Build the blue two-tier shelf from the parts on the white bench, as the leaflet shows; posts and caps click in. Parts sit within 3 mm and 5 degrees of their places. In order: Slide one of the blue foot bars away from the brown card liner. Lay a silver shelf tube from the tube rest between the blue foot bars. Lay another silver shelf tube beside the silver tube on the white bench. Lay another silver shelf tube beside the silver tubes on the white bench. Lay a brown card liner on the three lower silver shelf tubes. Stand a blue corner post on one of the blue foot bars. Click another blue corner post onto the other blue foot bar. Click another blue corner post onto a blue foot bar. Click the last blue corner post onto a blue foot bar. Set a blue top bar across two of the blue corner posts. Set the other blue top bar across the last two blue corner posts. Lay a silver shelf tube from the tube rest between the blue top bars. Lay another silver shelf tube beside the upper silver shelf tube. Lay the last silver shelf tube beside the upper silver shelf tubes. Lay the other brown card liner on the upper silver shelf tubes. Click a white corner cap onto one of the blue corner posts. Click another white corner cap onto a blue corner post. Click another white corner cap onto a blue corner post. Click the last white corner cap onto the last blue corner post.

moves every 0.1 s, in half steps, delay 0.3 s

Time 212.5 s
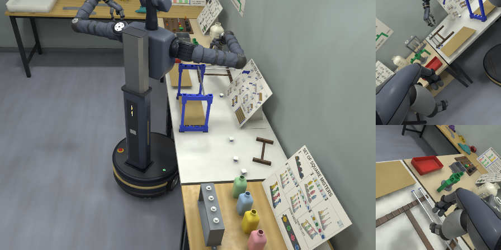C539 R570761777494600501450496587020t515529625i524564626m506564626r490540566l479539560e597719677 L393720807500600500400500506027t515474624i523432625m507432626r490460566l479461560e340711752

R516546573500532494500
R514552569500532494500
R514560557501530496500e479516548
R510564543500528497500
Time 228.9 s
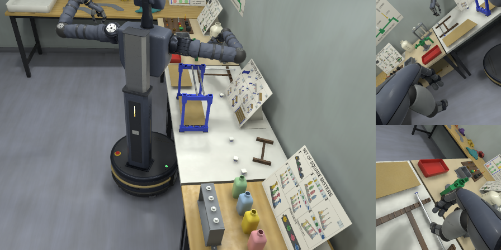C539 R566758776500600500440500580019t515530624i524564625m506564625r490540566l478539559e595711680 L364720793500600500401500485027t515474624i523432625m507432626r490460566l479461560e323711727

R533542556500532500500
R527554548500534500500
R519564536500534500500
R516572525501534498500
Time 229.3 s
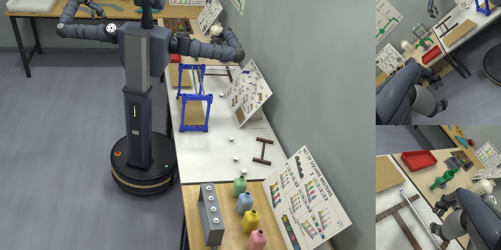C539 R571759785500600500453500588019t515530624i524564625m506564625r490540566l478539559e595714686 L364720793500600500401501485027t515474624i523432625m507432626r490460566l479461560e323711727

R510576516501532498500
R505576510501528498500
R503562505501522498500
R502540501501514498500
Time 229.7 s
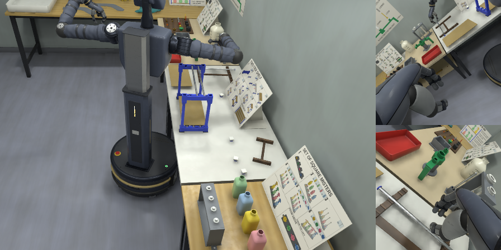C539 R577775794499600499480500598019t515530624i524564625m506564625r490540566l478539559e594719692 L364720793500600500401500485027t515474624i523432625m507432626r490460566l479461560e323711727

R500520500
R498506499500502500500
R500500500
hold
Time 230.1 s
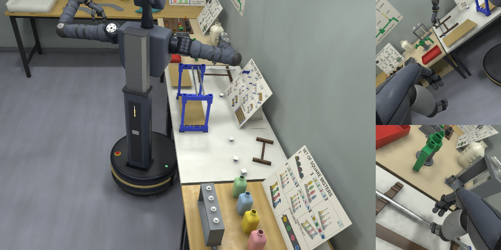C539 R577786795500600500494500600019t515530624i524564625m506564625r490540566l478539559e592723693 L364720793500600500401500485027t515474624i523432625m507432626r490460566l479461560e323711727

R500502500
R500514500e500498503
R501528498
R501538498
R498542499
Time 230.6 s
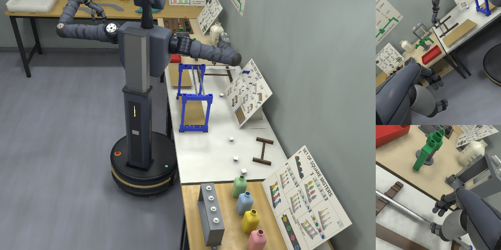C539 R577787795500600500495500600019t515530624i524564625m506564625r490540566l478539559e592724693 L364720793500600500401500485027t515474624i523432625m507432626r490460566l479461560e323711727

R500534500
R500524500
R501512498
R501504498
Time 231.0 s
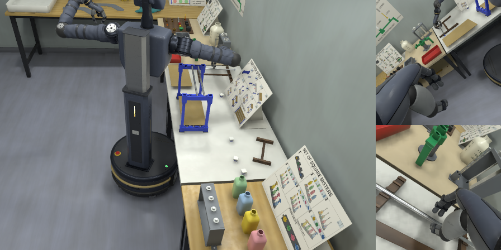C539 R577795795500600500495500600019t515530624i524564625m506564625r490540566l478539559e592726694 L364720793500600500401500485027t515474624i523432625m507432626r490460566l479461560e323711727

hold
Rt500503500i500497500m500496500
Rt500504500i500496500m500495500
Ri500496500m500495500
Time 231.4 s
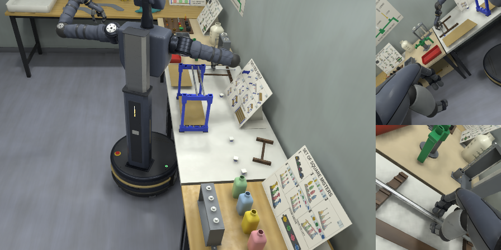C539 R577798795500600500494500600019t515530624i524564625m506564625r490540566l478539559e591727695 L364720793500600500401500485027t515474624i523432625m507432626r490460566l479461560e323711727

Rt500503500i500496500m500495500
Rt500503500i500496500m500495500
Rt500503500i500496500m500495500
Rt500499500i500495500m500500499
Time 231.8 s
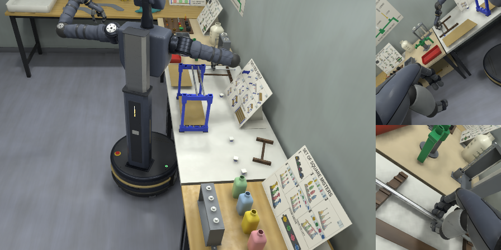C539 R577798794500600500494500600011t515533624i524560625m506559625r490540566l478539559e591727695 L364720793500600500401500485027t515474624i523432625m507432626r490460566l479461560e323711727

Rt500503499i499499499m500498498
R498498499t500505498r500500498l501500498
R498480499i499500499m500497499r500500497
R500456500t501505499i500498500l501500497
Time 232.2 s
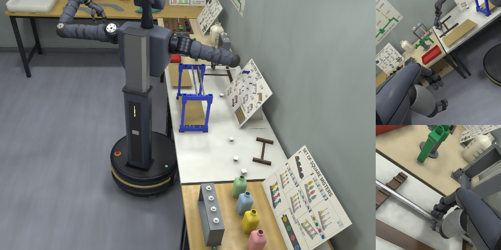C539 R577798795500600500494500600008t515534624i524556626m506557626r490540566l478539559e591727695 L364720793500600500401500485027t515474624i523432625m507432626r490460566l479461560e323711727

R500428500500496500500r500500497
R495410496500492500500r500501498l500501498
R490404484500482500500
R481406470500472500500
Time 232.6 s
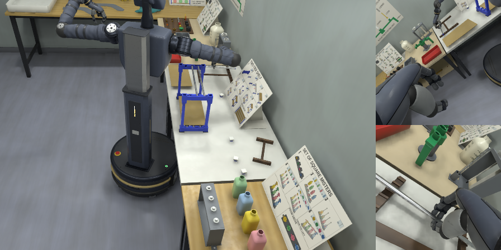C539 R577791794500600500494500600007t515535624i524557626m506556625r490540563l479539557e592725694 L364720793500600500401500485027t515474624i523432625m507432626r490460566l479461560e323711727

R472416456498468499500
R468426448500464500500
R465434446499464502500
R464442444499464502500
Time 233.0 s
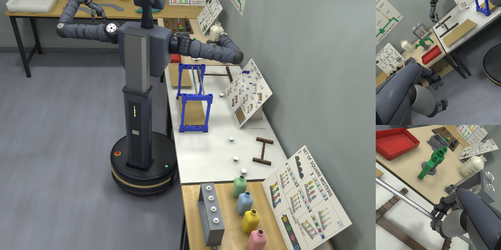C539 R574771790500600500479500598007t516534624i524557626m506556625r490541561l479540555e594718689 L364720793500600500401500485027t515474624i523432625m507432626r490460566l479461560e323711727

R462448443499464502500
R465454443499464502500
R465456443499464502500
R465458443499464502500
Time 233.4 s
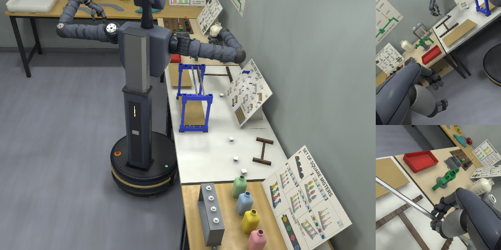C539 R566757777501600500453500588007t516534624i524557626m506556625r490541561l479540555e595712681 L364720793500600500401500485027t515474624i523432625m507432626r490460566l479461560e323711727

R464458441499464502500
R462458443499462502500
R462460443500462500500t499504499r500500499
R462460440500464500500
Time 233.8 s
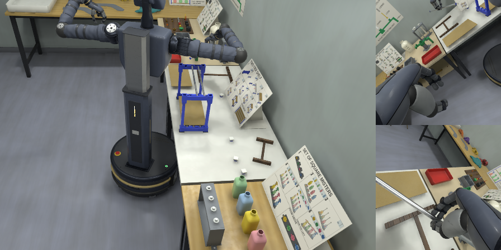C539 R559747765500600500431500573007t516534624i524557626m506556625r490541561l479540555e595708673 L364720793500600500401500485027t515474624i523432625m507432626r490460566l479461560e323711727

R462460437499464502500
R460458436499464502500
R457456433497464500500
R454456431497466500500
